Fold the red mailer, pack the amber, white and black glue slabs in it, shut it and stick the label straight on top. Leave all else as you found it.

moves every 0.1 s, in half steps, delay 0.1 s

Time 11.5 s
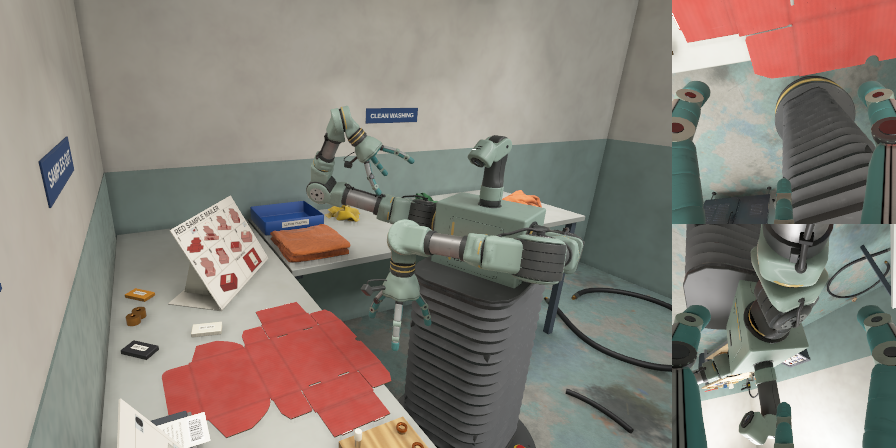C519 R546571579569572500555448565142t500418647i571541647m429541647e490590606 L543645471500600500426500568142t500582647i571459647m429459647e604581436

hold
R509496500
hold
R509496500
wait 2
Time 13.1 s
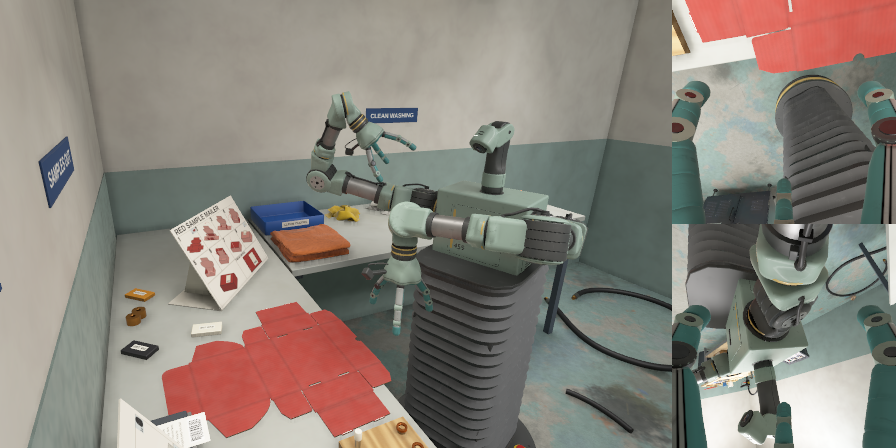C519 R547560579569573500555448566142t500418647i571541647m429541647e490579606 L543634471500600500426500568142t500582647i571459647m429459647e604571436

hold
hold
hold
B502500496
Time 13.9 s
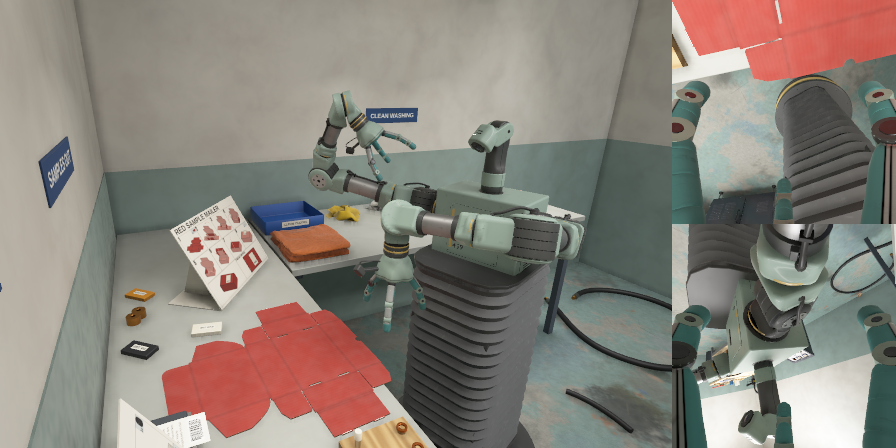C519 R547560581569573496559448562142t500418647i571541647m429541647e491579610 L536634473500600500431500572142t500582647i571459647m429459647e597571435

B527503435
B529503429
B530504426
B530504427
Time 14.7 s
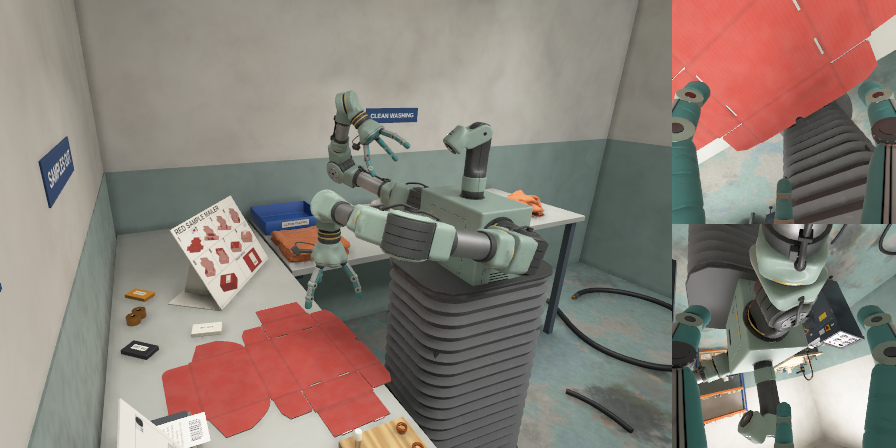C519 R548560590562572470578448535142t500418647i571541647m429541647e508579639 L497634495500600500464500593142t500582647i571459647m429459647e539571437

B509501476
hold
hold
hold
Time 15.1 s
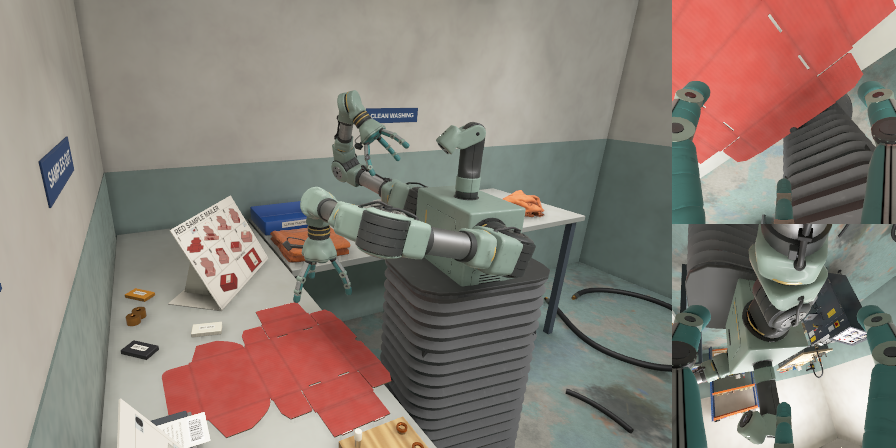C519 R548560592560572466580448530142t500418647i571541647m429541647e513579644 L492634500500600500469500595142t500582647i571459647m429459647e528570440

hold
hold
hold
hold
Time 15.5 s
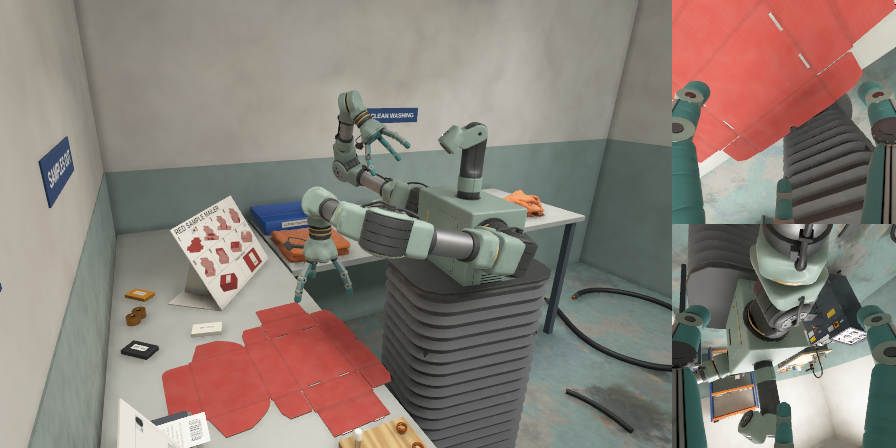C519 R549560592560572466580448530142t500418647i571541647m429541647e513579644 L492634500500600500469500595142t500582647i571459647m429459647e528571440

hold
hold
hold
hold
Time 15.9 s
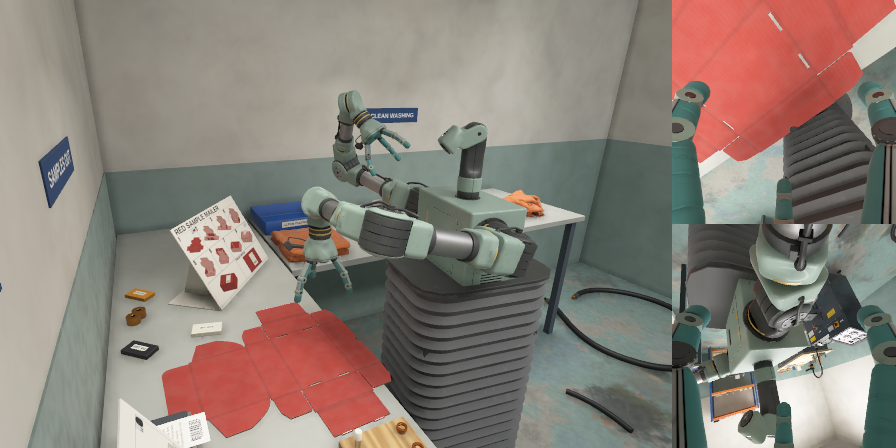C519 R549560592560573466580448530142t500418647i571541647m429541647e513579644 L492634500500600500469500595142t500582647i571459647m429459647e528571440

hold
hold
L503498499
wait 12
R498500495 L503498499500498500500t500499500i499500500m501500500
R472514480502498505500 L506498501504484502500t500497501i496502502m504502502
R443532462505496509500 L512498503507470503500t500491503i488507504m512507504
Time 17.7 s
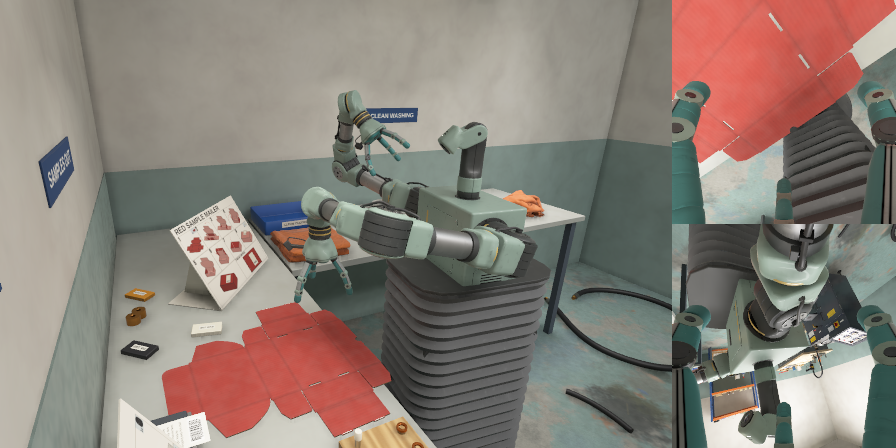C519 R548561592560573466580448530142t500418647i571541647m429541647e512579644 L492634500500600500468500595142t500581647i571459647m429459647e528571440

R422546450506494512500 L516498503511458505500t500496501i497502501m503502501
R413552441505494513500e465516466 L516500503511454505500t500491502i488507503m512507503
R413554441504496515500e487500485 L515500505510452507500t500502498i503498497m496498497
R415554442506496516500e503482499 L519500507510452507500t500500498i502499497m498499497
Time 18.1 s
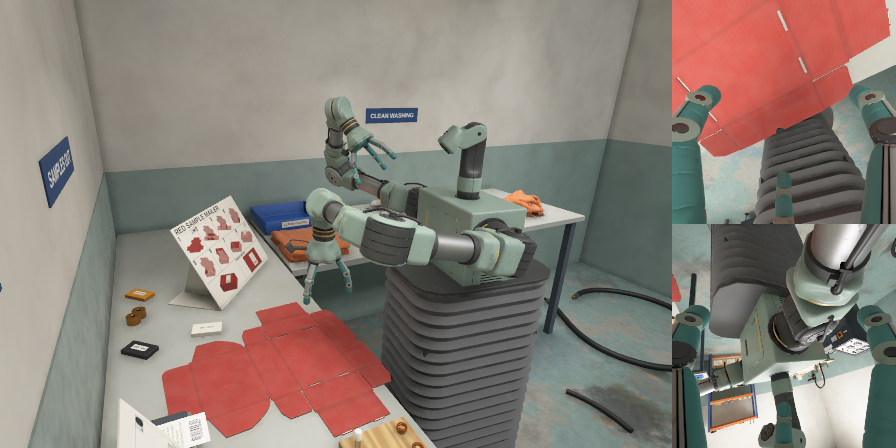C519 R535568584557577470582452532142t500418647i571541647m429541647e506582638 L494634501497600505448494585128t500573649i562464650m438464650e529573436

R418558443506496516500e508472502 L519500507510452507500t500501498i503498497m497498497
R419558442506494516500e503470495 L519500507511452505500t500496499i499501498m501501498
R418562439506494516500e488480479 L517504506511452505500t500495500i497502500m503502500
R419562437506494516500 L517504506511452505500t500494500i496502500m504502500
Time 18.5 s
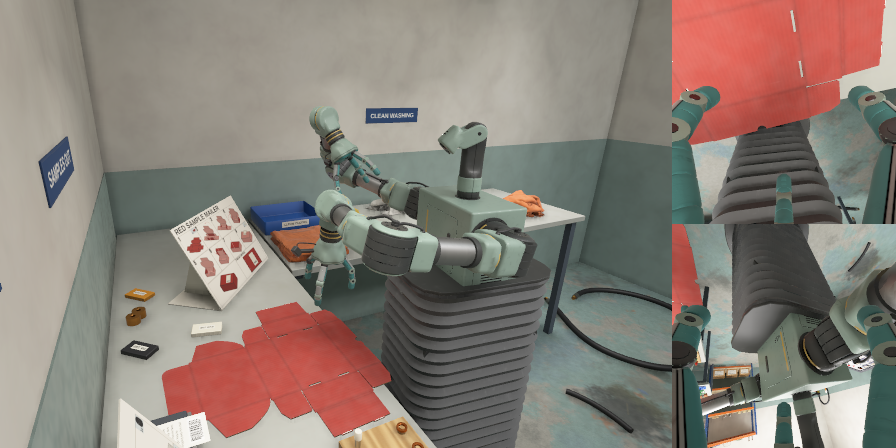C519 R520578574551582474585458533142t500418647i571541647m429541647e506578637 L496635503491599509427487567129t500573647i563464647m437464647e530576433

R419564437506496516500 L515504505511452505500i496503500m504503500
R424564437506496516500 L517504506511454505500t500498500i496502500m504502500
R426564436505496518500 L516504508511454505500t500499500i496502500m504502500
R426566436505494518500 L518504509511452505500t500495500i496502500m504502500
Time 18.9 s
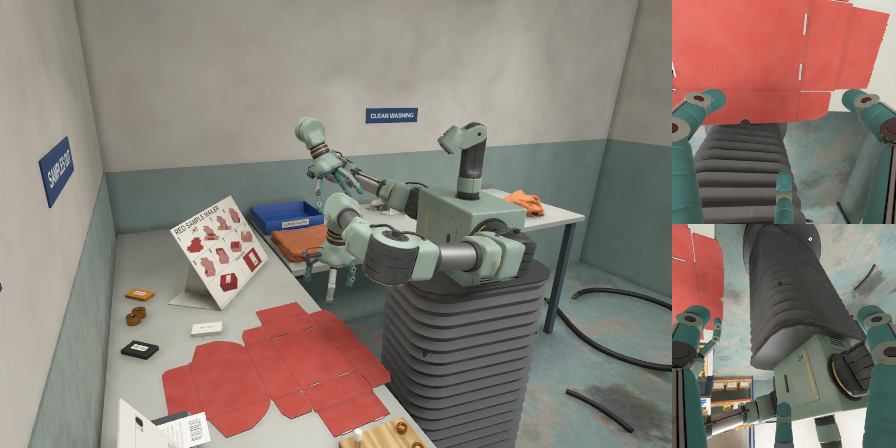C519 R506589564544587479587464534142t500418647i571541647m429541647e502578631 L498636504485598512412482543119t500568647i558466647m441466647e530580431

R429568435505494518500 L518504509511452505500t500498500i496503500m504502500
R430570433506494516500 L519506507511452505500t500494500i496503500m504503500
R433570432506494516500 L517508506510452507500t500498500i496503500m504503500
R434572433506494516500 L517508506510452507500t500494500i495502500m504503500
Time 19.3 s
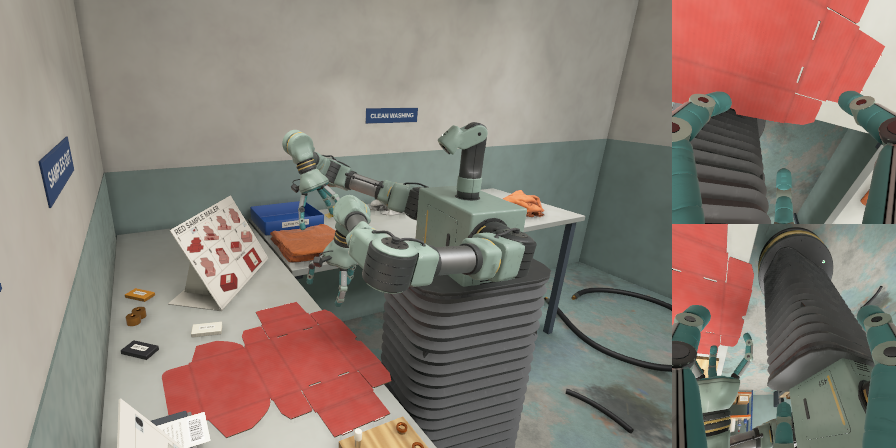C519 R493601553537591483589471536142t500418647i571541647m429541647e496579622 L501637505479597513404477516109t500563647i554469647m446469647e530583430

R436574434505494518500 L517510506511452505500t500498500i495502500m505502500
R439574433505494518500 L518512509511452505500t500494500i495502500m505502500
R439576433507494519500 L518516509511452505500t500498500i496503500m505502500
R441578432507494519500 L518520509511452505500t500494500i496503500m504503500
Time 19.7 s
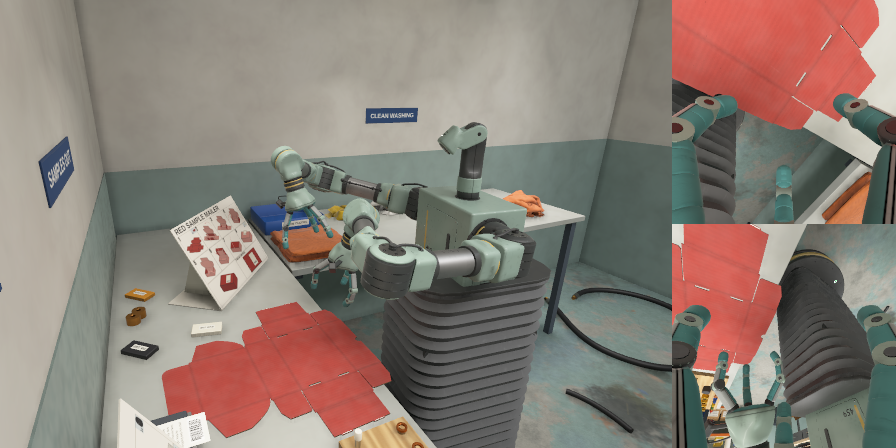C519 R481614542529595487590478539142t500418647i571541647m429541647e490582612 L503639506472595512404473488098t500559647i549472646m451471647e529587430

R447578430505494518500 L517524506511452505500t500499500i499501500m501501500
R451578426506496516500 L517528506511454505500t500493500i489506500m511506500
R457580422506496516500 L516532508510452507500t500499500i497502500m503502500
R464580418506496516500 L518532509510452507500t500493500i496502500m504502500
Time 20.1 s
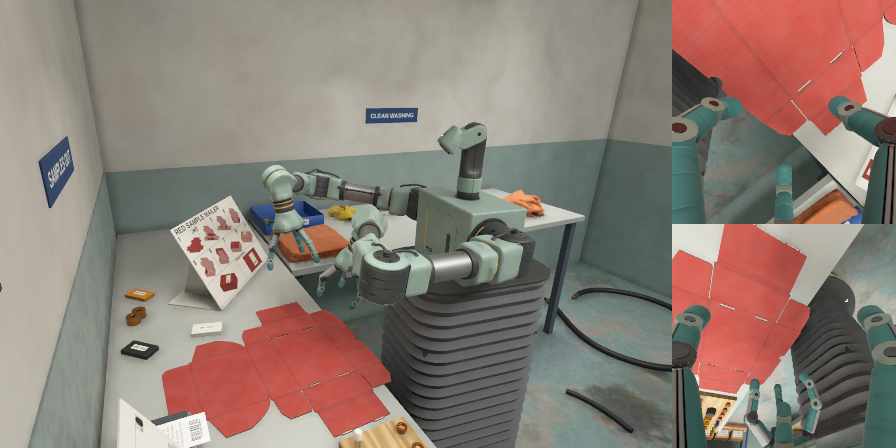C519 R471628531520598492590485541142t500418647i571541647m429541647e486587600 L505644508466594509412472461086t500554647i543475647m457475647e528591432

R470580415504494515500 L518536509511452505500t500498500i495503500m505503500
R475578413504494515500 L518538509511452505500t500489499i485509497m515509497
R478578412504494515500 L516540508511454505500t500496500i496502499m504502499e489514528
R482578412504494515500 L515542510510452507500t500495500i498501496m502501496e485496531
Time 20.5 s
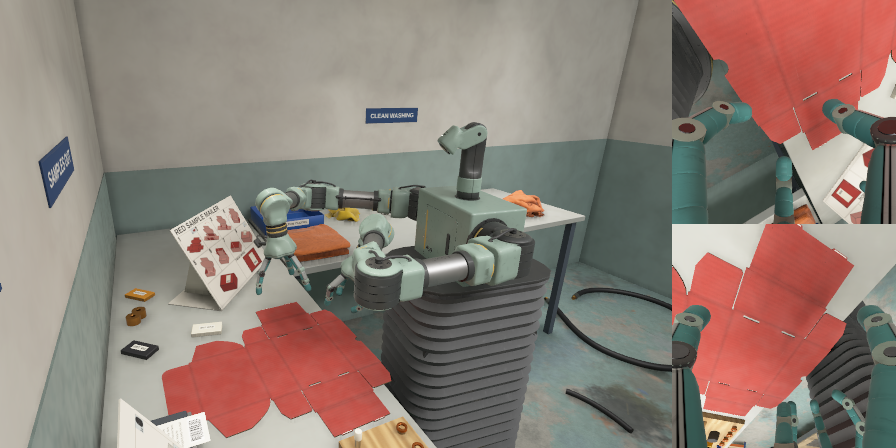C519 R465641517513599495590491543142t500418647i571541647m429541647e484593586 L508650509461592505428473436067t500547647i534481646m466480646e526597437

R485578411504496515500 L516542508510452507500t500495496e485488532
R488578410505496513500 L517544510511452505500t500494499i496502499m504502499e485492537
R489578411505496513500 L518546509511452505500t500498498i499501497m502501497e485492537
R492574414505494513500 L516544508509456504500t500496497i499501500m502501500e486504540
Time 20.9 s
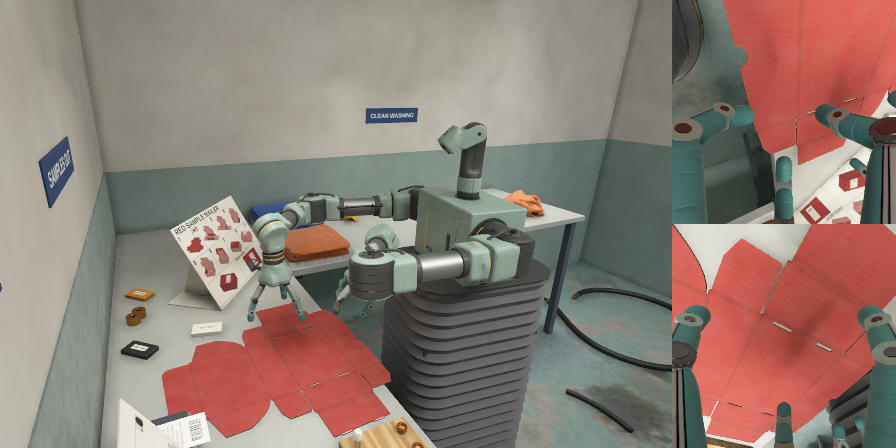C519 R462655502505600499589496545142t500418647i571541647m429541647e484599570 L510658511458591499449475418063t500541645i533481643m466480643e523595443

R498554439502496510500 L511532505507468503500t500489497i489507496m512507496e491508529
Lt500499498i500500498m499500498e497510512
Lt500499499i497501498m502501498
R502498501499500502500 Lt500494497i493504496m507504496
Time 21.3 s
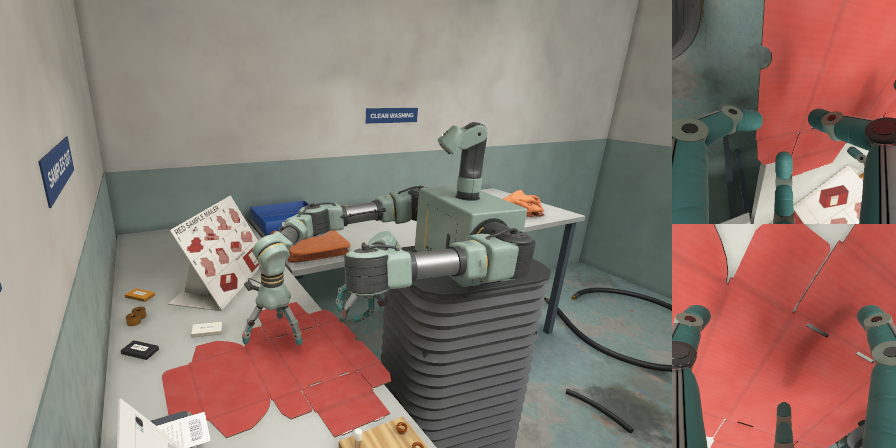C519 R461664492501600500588499547142t500418647i571541647m429541647e486605558 L511663511457590495465477409050t500535642i528484640m472484640e521596448

R502496501 Lt500500499i502499500m498499500
Lt500496498i496502498m504502498
Lt500506499i508495501m492495501
hold
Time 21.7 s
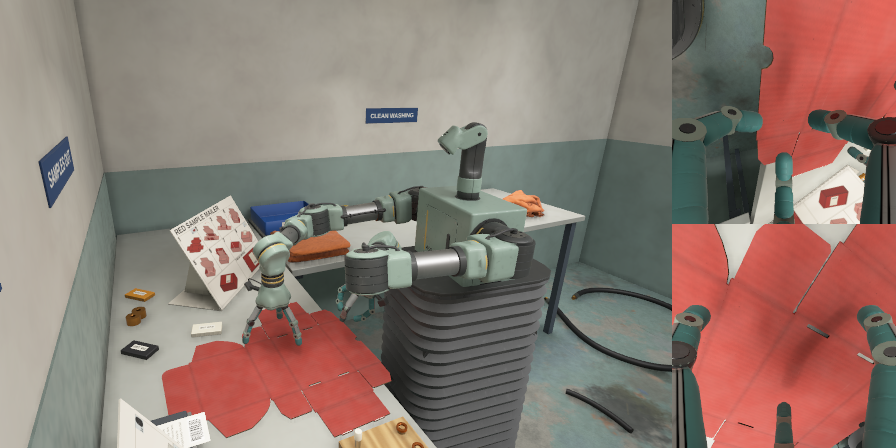C519 R461664492500600500588500547142t500418647i571541647m429541647e486605558 L511663511457590495465478409047t500533640i527485639m473485639e521596448

R501496503 L504496500
hold
hold
L502496501t500499499
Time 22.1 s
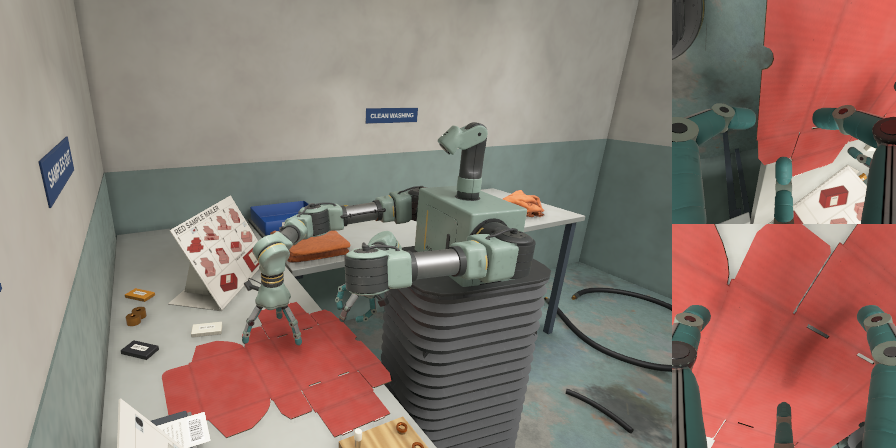C519 R461664492500600500588500547142t500418647i571541647m429541647e486605558 L511663511457590495465478409060t500538639i533481639m467481639e521596448

R502498501
Lt500499500
Lt500501501
R501512503 L502500501
R500540504 L501504503
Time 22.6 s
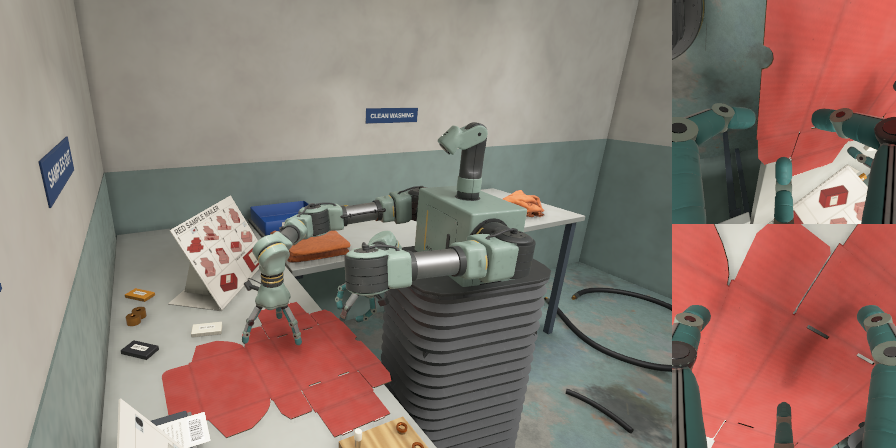C519 R461664492500600500588500547142t500418647i571541647m429541647e486605558 L511663511457590495465478409059t500537639i533481639m467481639e521596448

R502556505 L503508504
R502554505 L502512505
R504540502 L502512505
R502532501 L502512505
